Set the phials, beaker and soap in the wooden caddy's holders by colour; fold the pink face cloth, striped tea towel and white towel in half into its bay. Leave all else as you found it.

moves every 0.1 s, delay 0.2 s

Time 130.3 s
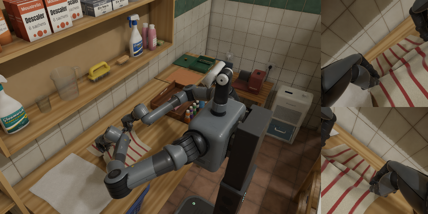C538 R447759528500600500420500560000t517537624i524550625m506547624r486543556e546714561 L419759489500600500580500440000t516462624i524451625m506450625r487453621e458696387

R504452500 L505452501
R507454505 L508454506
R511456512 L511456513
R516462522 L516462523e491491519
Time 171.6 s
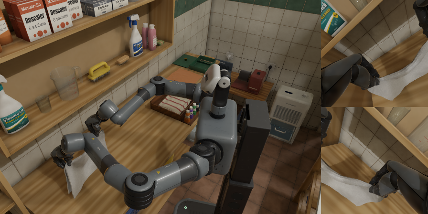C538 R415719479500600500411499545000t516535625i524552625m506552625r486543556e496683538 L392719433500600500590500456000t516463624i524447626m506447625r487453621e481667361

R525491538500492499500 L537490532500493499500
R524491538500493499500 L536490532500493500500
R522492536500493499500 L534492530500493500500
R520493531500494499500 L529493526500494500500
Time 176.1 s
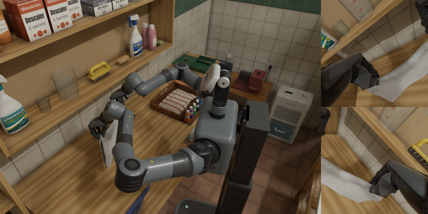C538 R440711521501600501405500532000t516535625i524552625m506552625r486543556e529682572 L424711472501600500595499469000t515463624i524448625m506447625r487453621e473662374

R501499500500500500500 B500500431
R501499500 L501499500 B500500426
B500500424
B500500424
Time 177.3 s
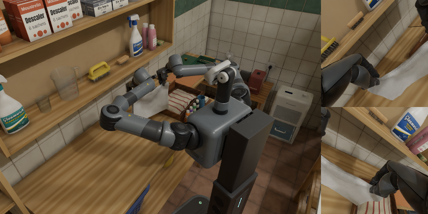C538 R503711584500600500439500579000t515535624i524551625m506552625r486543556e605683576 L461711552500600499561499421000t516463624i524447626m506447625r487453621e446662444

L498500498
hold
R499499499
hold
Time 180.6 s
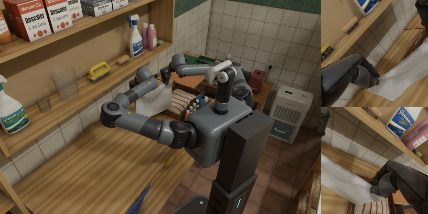C538 R506711585501600500442500581000t515535624i524551625m506552625r486543556e610683574 L464711555500600499559499419000t516463624i524447626m506447625r487453621e446662449

hold
hold
hold
hold
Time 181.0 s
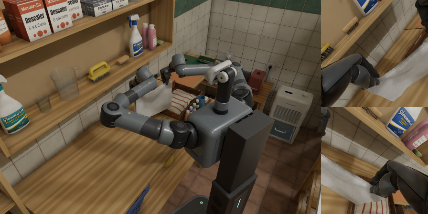C538 R506711585501600500442500581000t514535624i524551625m506552625r486543556e610683574 L464711555500600499559499419000t516463624i524447626m506447625r487453621e446662449

hold
hold
R502500505501499501500 L503500504501499501500
R505500512502498502500 L507499509502498502500
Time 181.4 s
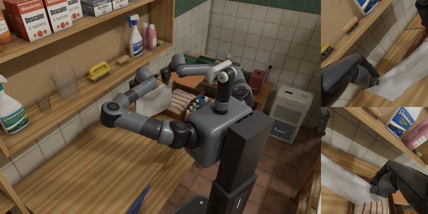C538 R506711585501600500442500581000t514535624i524551625m506552625r486543556e610683574 L464711555500600499559499419000t516463624i524447626m506447625r487453621e446662449

R510499523503497503500 L513499518503497503500
R514499532503496504500 L519499526504496504500
R517500539504495505500 L524500531504495505500
R518500543505494506500 L526499534505494506500e515500541
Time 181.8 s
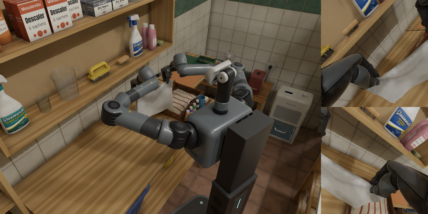C538 R507711589499600502440497580000t514535624i524551625m506553625r486543556e614683574 L466711558498600502560502420000t516463624i524447626m506447625r487453621e447663454

R518500544506493506500 L526499536506493506500e520499543
R518499544506493506500 L526499536506494506500e523502543
R518499544506493506500 L526499535506494507500e526502541
R518499545506494506500 L526499535507494507500e530502540
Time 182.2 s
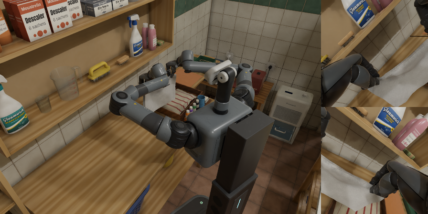C538 R515711609489599509433486573000t514535624i524551625m506553625r486543556e626684571 L478711575489599509567513427000t516462624i524447626m506447625r487453621e454663472

R518499545506494506500 L526499536507494506500e534502538
R518500544506494506500 L526500536506494506500
R518500544506494506500 L526499535506494506500
R518499543505493506500 L526499535506494506500
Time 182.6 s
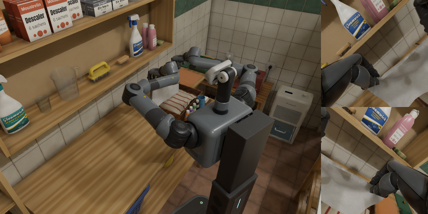C538 R523710629479596516428474564000t515535624i524551625m506553625r486543556e632684569 L489711591479596516572526436000t516462624i524447626m506447625r487453621e467664490

R516500539505494506500 L524499532506494506500
R514500534505495505500 L520500527505495505500
R510500524504497503500e494500502 L514500519504497503500e531506513
R505498514502498502500 L508499512503498502500e521502507
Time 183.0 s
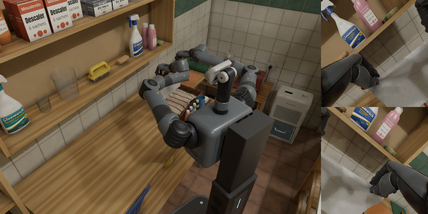C538 R530710648469593521425462554000t515535624i524551625m506553625r486543556e632685568 L500711606469593521575537446000t515462624i524447626m506446625r487453621e487668504

R502498506501499501500 L502499505
hold
hold
L500500499
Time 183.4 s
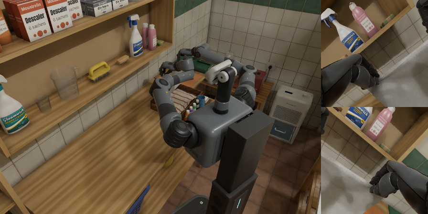C538 R533710656465591523425458550000t515535624i524551625m506553625r486543556e630686569 L504710613465591523576542450000t515462624i524447626m506446625r487453621e497670508

hold
hold
hold
hold
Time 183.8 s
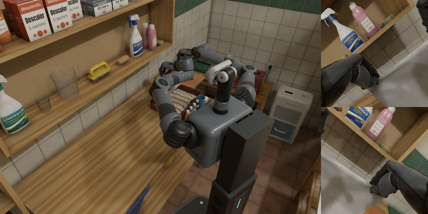C538 R533710656465591523425458550000t515535624i524551625m506553625r486543556e630686569 L504711612465591523576542450000t515462624i524447626m506446625r487453621e497670508

hold
hold
hold
hold
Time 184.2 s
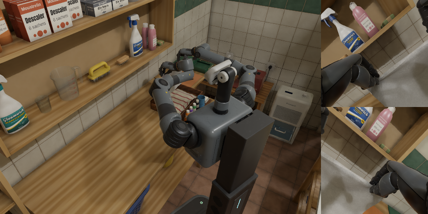C538 R533710656465591523425458550000t515535624i524551625m506553625r486543556e630686569 L504711612465591523576542450000t515462624i524447626m506446625r487453621e497670508

hold
hold
hold
hold
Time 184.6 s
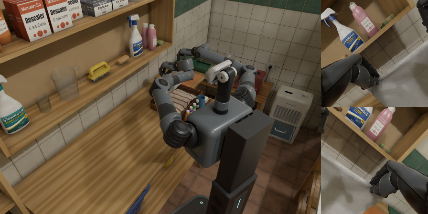C538 R533710656465591523425458550000t515535624i524551625m506553625r486543556e630686569 L504711612465591523576542450000t515462624i524447626m506446625r487453621e497670508

hold
hold
hold
hold
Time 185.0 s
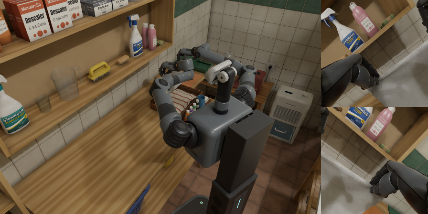C538 R533710656465591523425458550000t515535624i524551625m506553625r486543556e630686569 L504711612465591523576542450000t515462624i524447626m506446625r487453621e497670508

hold
hold
hold
hold
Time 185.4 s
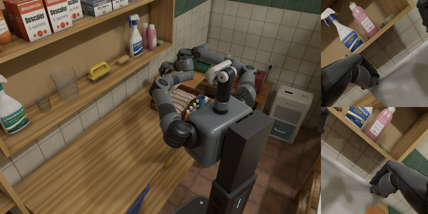C538 R533710656465591523425458550000t515535624i524551625m506553625r486543556e630686569 L504711612465591523576542450000t515462624i524447626m506446625r487453621e497670508

hold
hold
hold
hold
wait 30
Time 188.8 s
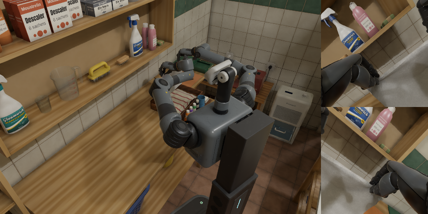C538 R533710656465591523425458550000t515535624i524551625m506553625r486543556e630686569 L504711612465591523576542450000t515462624i524447626m506446625r487453621e497670508

hold
hold
hold
hold
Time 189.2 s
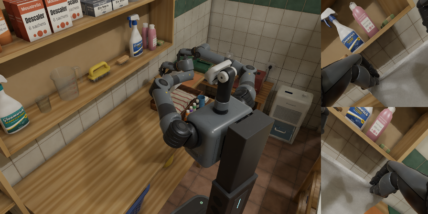C538 R533710656465591523425458550000t515535624i524551625m506553625r486543556e630686569 L504711612465591523576542450000t515462624i524447626m506446625r487453621e497670508

hold
hold
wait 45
R499506501 L499505500
R498513502 L497512501
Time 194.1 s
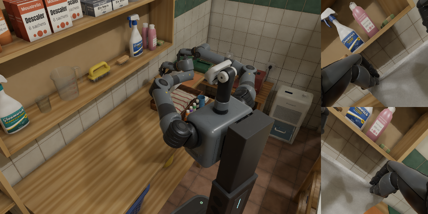C538 R533710656465591523425458550000t514535624i524551625m506553625r486543556e630686569 L504711612465591523576542450000t515462624i524447626m506446625r487453621e497670508

R495522504 L493522503
R491528508 L489528506
R485525512 L484525510
R481518513 L480518512
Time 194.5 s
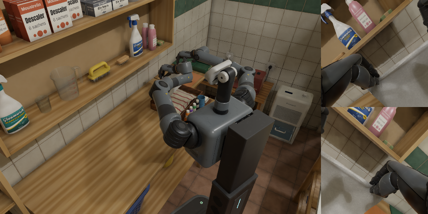C538 R532715657465591523425458550000t514535624i524551625m506553625r486543556e629688570 L503716613465591523576542450000t515462624i524447626m506446625r487453621e497673508

R485516509500500499500 L484516508500500499500
R494518503499500497500 L493517503499500498500
R507519496498500496500 L506520495498500497500e500505501
R517521490498500496500 L516521489497500496500
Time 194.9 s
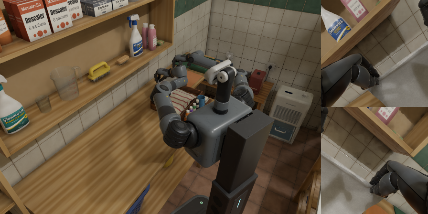C538 R525726662466591522424459550000t514535624i524551625m506553625r486543556e619693572 L495727618466591522576541450000t515462624i524447626m506446625r487453621e498680509

R521522487498500496500 L519521487497500496500
R521522487497500495500 L519523487497500495500
R520523487496500495500 L518523487497500495500
R519523487497500495500e516496496 L518523487497500495500
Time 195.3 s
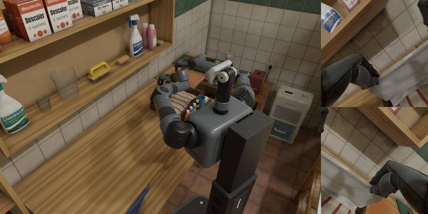C538 R532736658472594519421466552000t514535624i524551625m506553625r486543556e623695571 L503737613472594519578534448000t515462624i524447626m506446625r487453621e498683509

R520523487497500495500e515495496 L519523487497500495500
R521522487497500495500e514500495 L520522487496500496500
R521522487497500495500e513502495 L520522487496500496500i499516494
R520523487497500495500e513500494 L519522487497500495500
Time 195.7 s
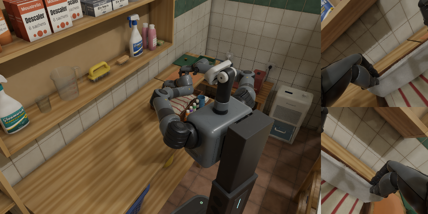C538 R540746652479597514419474553000t514535624i524551625m506553625r486543556e630694569 L511747607479597514581526447000t515462624i524447626m506446625r487453621e497687509

R520523487496500495500e512499495 L518523487497500495500
R520523487496500495500e511498495 L518523487497500495500
R520523487497500495500 L519523487497500496500
R520522488497500496500 L519522487497500496500t504475490
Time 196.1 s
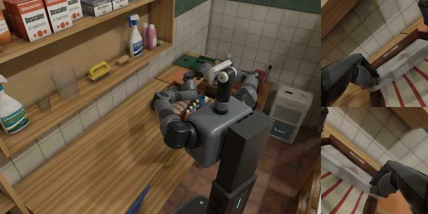C538 R548755647485598510418482554000t514535624i524551625m506553625r486543556e636695566 L519756602485598510582518446000t515463624i524448625m506447625r487453621e499691508

R520523487497500496500 L519523486497500495500e504508500
R519521488497500495500 L517521488497500495500
R515516491497500496500 L513516491497500497500
R510511494 L509511493498500498500
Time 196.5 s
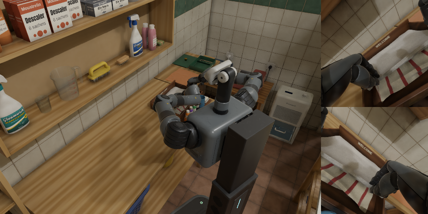C538 R558767640492600505417491555000t514535624i524551625m506552625r486543556e641694564 L529767596493600505583509445000t515463624i524448625m506447625r487453621e501696508

R505505497499500499500 L504505496
hold
hold
hold
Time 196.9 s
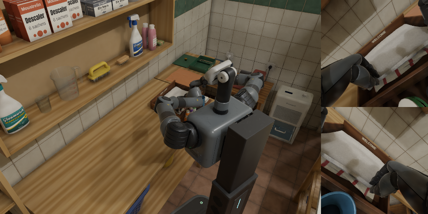C538 R562771638495600503417494555000t514535624i524551625m506552625r486543556e642695563 L532771593495600503583506445000t515463624i524448625m506447625r487453621e502698508

R501500500
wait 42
R499499501 L498499501
R499498501t504521493i499492497m500493496r500499502 L497499501t503480492i499510496m500504497r500496500
R498498501t503507497i500504500m500503499r500499505 L497498501t502494497i500498499m500496499r499492500
R498498501t503496499i501508499m500511500r500498509 L497498501t501506499i501495498m500490499r498482502
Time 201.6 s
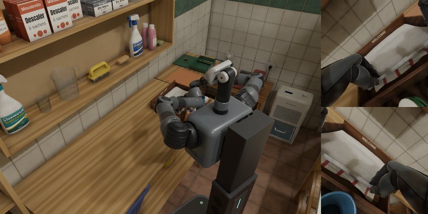C538 R561771638495600503417494555000t514535624i524551625m506552625r486543556e642695563 L532771593495600503583506445000t515463624i524448625m506447625r487453621e502698508

Rt503493499i501514500m500512500r500498508 Lt501509500i501487500m500489500r499486501
Rt502491500i501514499m500510500r500499505 Lt501510500i501488499m500491500r499492499
Ri501508500m500504500r500500502 Li501491500m500496500r500497499
R499499500t500498500i500502500 L500498500t500502500i500498500
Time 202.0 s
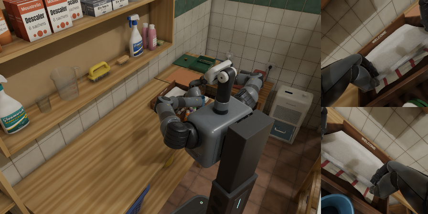C538 R561770639495600503417495555011t517533623i525559625m506562624r487540565e642695563 L531771594495600503583506445010t516467623i525442624m506438624r486438622e502698508

R499493500t499500500i500499500 L499493501m500501500
R498485501i500498500 L497485501t500499500i500502500
R495471501t500501500i500499500 L494471501i500501500
R492460499500501499500t500497500i500503500m500503500 L491460499500501500500t500503500i500497500m500497500r500497500
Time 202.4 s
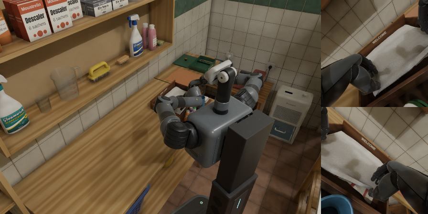C538 R561769639495600503417495555022t517527623i525566625m506566624r487540566e642694563 L531770594495600503583506445022t517472624i525434625m506434624r486435621e501697508

R489456493500502499500t500491500i501509500m500509500 L483456493500502499500t500508500i501491500m500491500r499491500e472474496
R485457487500503500500t500486500i501514500m500514500 L475458486499503499500t500514500i501487500m500486500r499486500e463473490
R482466478499504500500t500483500i502517500m500517500 L468466477499504500500t500517500i502484500m500483500r499485500e456477483
R481475472499505499500t500482500i502517500m500517500 L463476471499505499500t500518500i502483500m500483500r498483500e450483475
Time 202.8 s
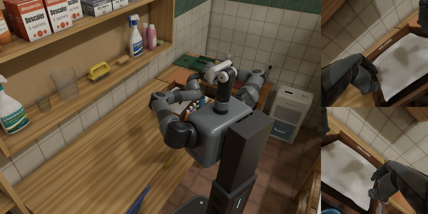C538 R558754638496600503418495556028t517525623i526569625m506569624r487540566e643688563 L527754593496600504582506444027t517475624i526431625m506432624r485431621e493689507

R481482469499506499500t500482500i502517500m500517500 L461483467498506499500t500518500i502483500m500483500r498483500e451488469
R480486467499506500500t500483500i502516500m500518500 L460486465498506499500t500517500i502483500m500483500r499485499e455489465
R481488467500506500500t500484498i501515499m500517500 L460488465499506499500t500517498i501485499m500483500r498483500e459489461
R481488467499506499500e498498501 L460489465499506499500e462489457
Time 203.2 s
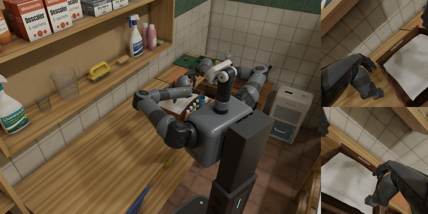C538 R549742627497600502422496563071t517503624i528591625m506590625r487540566e645683561 L511742582497600503578504437070t517496624i528410625m506410624r484410621e472681497

R481487467499506499500i500505499 L460488464498506500500i500495499
R480487467499505500500 L460488465498506500500
R481489466499505499500 L460489465498506499500
R481487467499506499500 L460488465498505499500e480489446
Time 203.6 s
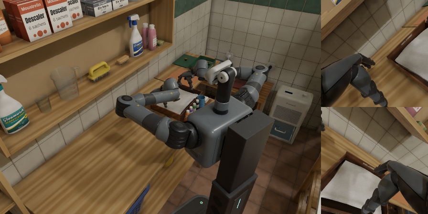C538 R541736612498600502428497570096t517488622i529606624m506607625r487540566e645682562 L493736566497600503572504430096t517512622i529395624m506394625r482393621e454676478

R481487467499506499500 L461488465499505499500e486487445
R481488467499506499500 L462487466499506499500e491488444
R482488469499505500500 L463488468499506499500e496489446
R484489472499505500500 L467490471499505499500
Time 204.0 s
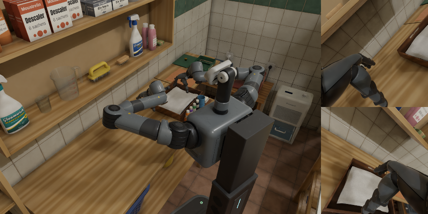C538 R532730597499600501435499576096t517488622i529605624m506607625r487540566e640684565 L476731551499600501565502424096t517513622i529396624m506393625r482393621e445672453

R489492480500504499500 L476493479499503500500
R493496488500502499500 L486495488499502500500
R497499495 L494498495
hold
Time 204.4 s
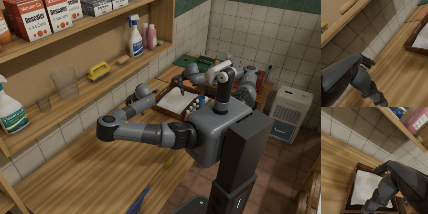C538 R525726585500600501441499581096t517487622i529605624m506607625r487540566e632686568 L461726538500600501559501419096t517513622i529396624m506393625r482393621e444668433

L500500500
hold
hold
hold
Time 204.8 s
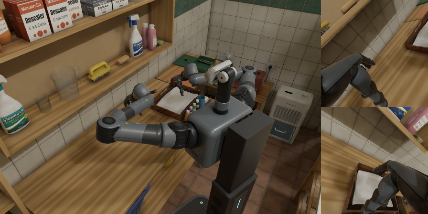C538 R525725584500600500441500581096t517487622i529605624m506607625r487540566e631686569 L460726537500600500558500419096t517513622i529396624m506393625r482393621e444667431

hold
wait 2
R500499500
hold
hold
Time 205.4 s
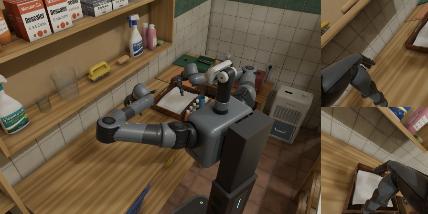C538 R525725584500600500441500581096t517487622i529605624m506607625r487540566e631686569 L460726537500600500559500419096t517513622i529396624m506393625r482393621e444667431

hold
hold
hold
hold
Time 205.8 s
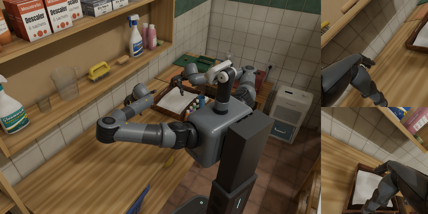C538 R525725584500600500441500581096t517487622i529605624m506607625r487540566e631686569 L460726537500600500559500419096t517513622i529396624m506393625r482393621e444667431

hold
hold
hold
hold
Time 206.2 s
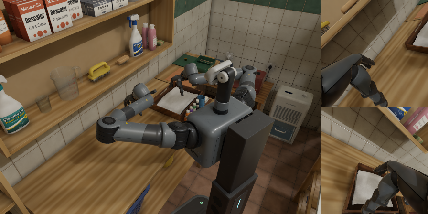C538 R525725584500600500441500581096t517487622i529605624m506607625r487540566e631686569 L460726537500600500559500419096t517513622i529396624m506393625r482393621e444667431

hold
hold
hold
hold
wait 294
done
